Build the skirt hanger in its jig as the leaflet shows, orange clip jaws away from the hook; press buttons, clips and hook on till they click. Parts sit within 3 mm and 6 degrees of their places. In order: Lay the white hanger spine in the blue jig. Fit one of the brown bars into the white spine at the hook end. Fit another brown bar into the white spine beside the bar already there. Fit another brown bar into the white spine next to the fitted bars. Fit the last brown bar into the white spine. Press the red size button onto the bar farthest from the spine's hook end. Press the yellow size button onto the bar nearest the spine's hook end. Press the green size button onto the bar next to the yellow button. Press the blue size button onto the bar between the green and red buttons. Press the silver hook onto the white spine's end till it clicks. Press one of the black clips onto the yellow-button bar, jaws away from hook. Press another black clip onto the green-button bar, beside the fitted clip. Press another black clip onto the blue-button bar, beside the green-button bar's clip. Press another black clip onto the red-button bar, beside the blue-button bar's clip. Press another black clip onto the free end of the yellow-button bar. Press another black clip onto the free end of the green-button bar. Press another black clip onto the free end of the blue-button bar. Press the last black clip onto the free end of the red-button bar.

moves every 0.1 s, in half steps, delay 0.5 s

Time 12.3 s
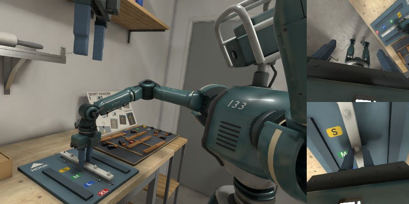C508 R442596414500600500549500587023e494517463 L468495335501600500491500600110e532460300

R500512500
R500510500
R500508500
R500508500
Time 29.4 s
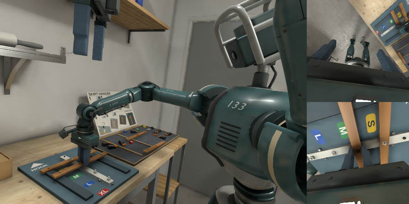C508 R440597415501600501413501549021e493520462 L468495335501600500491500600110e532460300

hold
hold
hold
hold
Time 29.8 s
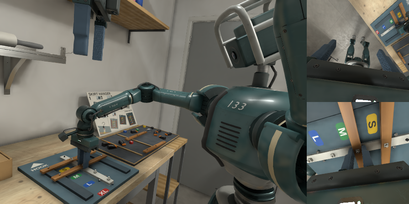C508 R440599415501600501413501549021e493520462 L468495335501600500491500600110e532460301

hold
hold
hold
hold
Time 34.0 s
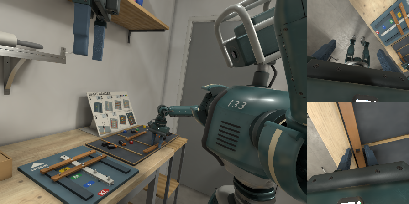C508 R515601494494600498413496549035e593538500 L468495335501600500491500600110e532459300

hold
hold
hold
R500476500
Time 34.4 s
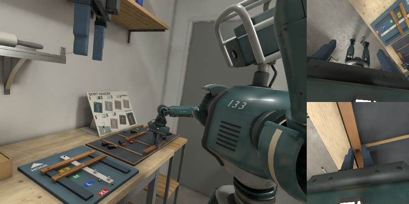C508 R515601494494600498413496549021e593538500 L468495335501600500491500600110e532459300

R496450495
R482432473e479496509
R464424447499500498500e452494519
R446446423e421480528
R432476406500500497500e396466532
R428492396500500497500e376456525
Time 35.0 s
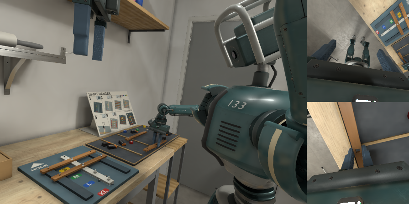C508 R515596493494600498413496549021e593537500 L468495335501600500491500600110e532459300

R428498394
R428500394499500498500
R429502395
R427500395499500498500
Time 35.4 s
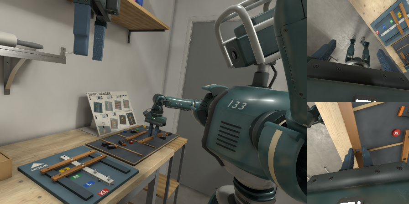C508 R504584478496600498413497549021e576533506 L468495335500600500491500600110e532460300

R428500396
R427500395
R429500395499500498500e385470422
R428500394e393470411
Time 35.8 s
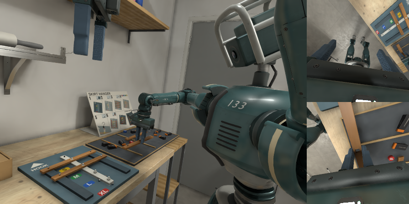C508 R489584454498600499413499549021e545520505 L468495335500600500491500600110e532459300

R428504396500500500500
R430512402500500500500
R436524410499500498500
R458538442
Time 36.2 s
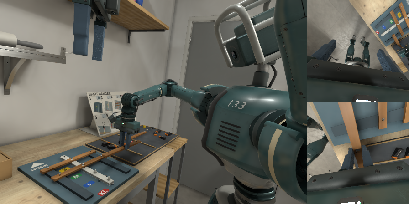C508 R471584428500600499413501549021e517512491 L468495335500600500491500600110e532459300

R482544476
R495528496
hold
hold
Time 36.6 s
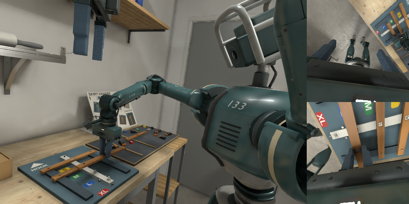C508 R458587409502600499413502549021e498511470 L468495335500600500491500600110e532460300

hold
R500512503502500499500
R498520504
R500522503502498499500
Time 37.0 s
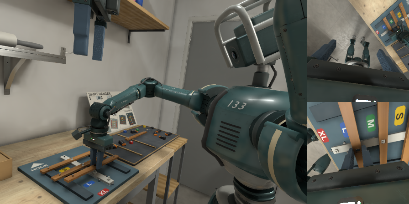C508 R456593406501600499413502549021e496514466 L468495335501600500491500600110e532460300

R500518500
R500516500
R500514500
R500510500
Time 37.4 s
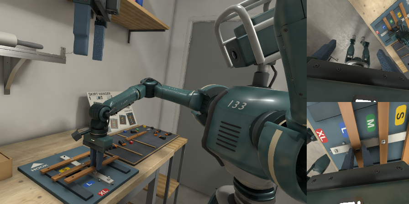C508 R456596407502600500413502549021e495516465 L468495335501600500491500600110e532460300

hold
hold
hold
R500500500
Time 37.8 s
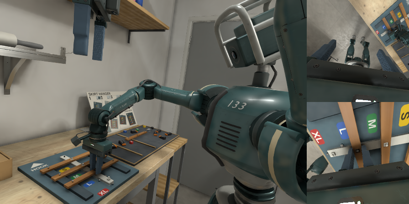C508 R456599407502600500413502549021e495517465 L468495335501600500491500600110e532460300

hold
hold
hold
R500500500500500500514
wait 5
